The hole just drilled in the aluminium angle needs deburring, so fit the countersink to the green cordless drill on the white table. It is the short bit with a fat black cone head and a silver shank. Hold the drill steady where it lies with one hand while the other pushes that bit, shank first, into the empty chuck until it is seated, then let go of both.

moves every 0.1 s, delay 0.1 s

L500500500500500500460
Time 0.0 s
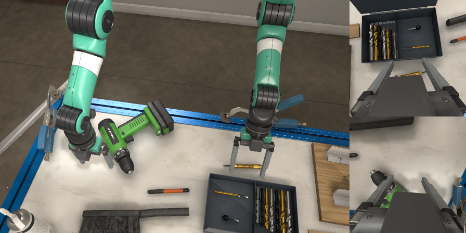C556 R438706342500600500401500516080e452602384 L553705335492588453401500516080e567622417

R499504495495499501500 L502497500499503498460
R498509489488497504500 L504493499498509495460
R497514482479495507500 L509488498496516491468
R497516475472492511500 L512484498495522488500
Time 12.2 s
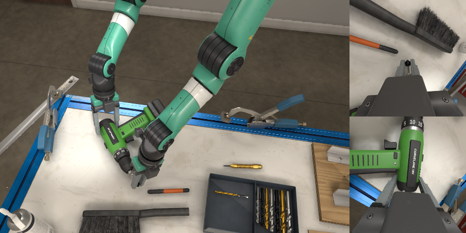C556 R440713377492595470416477450057e467621442 L470712328469594484420465452015e525614367

L496500506
L496500506
L496500506
L496500506
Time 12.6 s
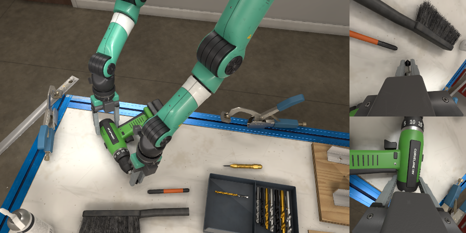C556 R440713377492595470416477450057e467621442 L468712330469594484420465452015e524614368

L497500506
L497500506
R500500500500500500500 L500500500
hold
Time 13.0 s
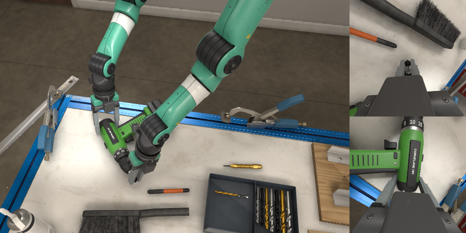C556 R440713377491595470416477451057e467621442 L467711331469594483420465452015e524614369

hold
hold
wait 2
L501500498
hold
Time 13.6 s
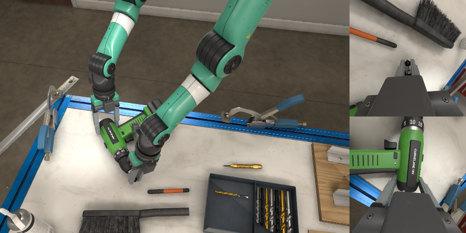C556 R440713377491595470416477451057e467621442 L467712331469594484420465452015e524614369

L502500497
R500500500
hold
L501500498
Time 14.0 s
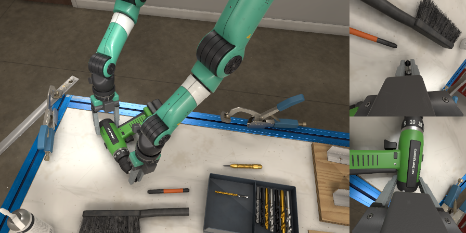C556 R440713377492595470416477450057e467621442 L468712331469594484420465452015e524614368

hold
hold
L500500499500500500500
hold
hold
hold
L500500500
hold
hold
hold
R500500501500500500523 L500500500500500500525
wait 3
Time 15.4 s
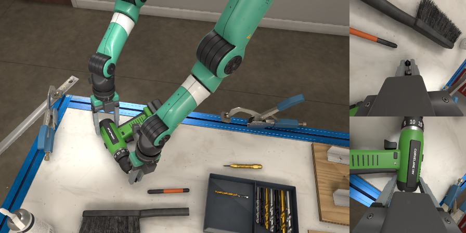C556 R440713377492595470416477450058e467621442 L468712331469594484420465452020e524614368

hold
hold
R500497500 L501498499
R501487503498500501500 L505490497499500500500
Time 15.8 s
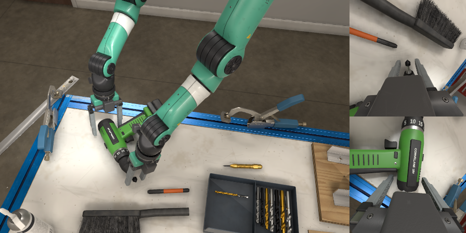C556 R440713377492595470416477450080e467621442 L468711331469594484420465452040e524614368

R502475508496500502500 L509480495498500501500
R501461513493500504500 L513469493496500505500
R499453515492500505500 L514461491493500508500
R496453514492500506500 L512461490491500510500
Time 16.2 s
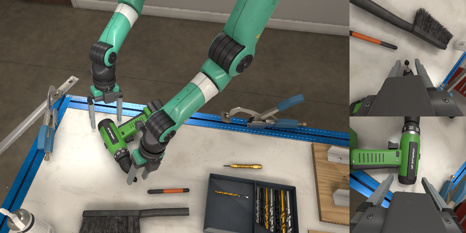C556 R440704380489593465417472452080e470619448 L471704329466592482421461453040e532618373

R496461512493501505500 L509466492492500509500
R496476507 L505479494494500506500
R498489503497500502500
hold
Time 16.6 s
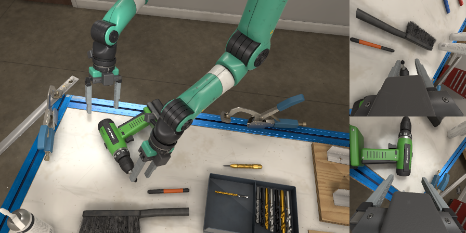C556 R439691384484590458418464455080e478615458 L474693327458587474425450457040e543621381

hold
R500500500
hold
hold
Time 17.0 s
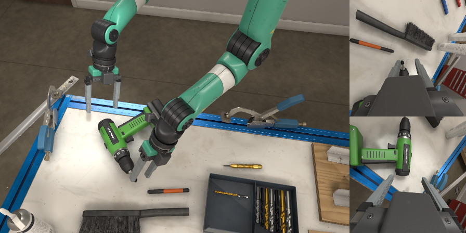C556 R439691384484589457419463454080e479615458 L474693326457586473425450457040e543621381

hold
hold
hold
hold
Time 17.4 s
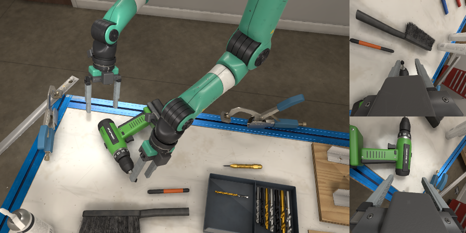C556 R439691384484589457419463454080e479615458 L474693326457586473425450457040e543621381

hold
hold
hold
hold
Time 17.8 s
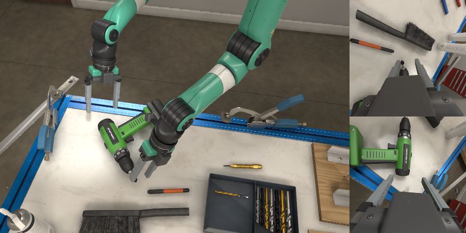C556 R439691384484589457419463454080e479615458 L474693326457586473425450457040e543621381

done
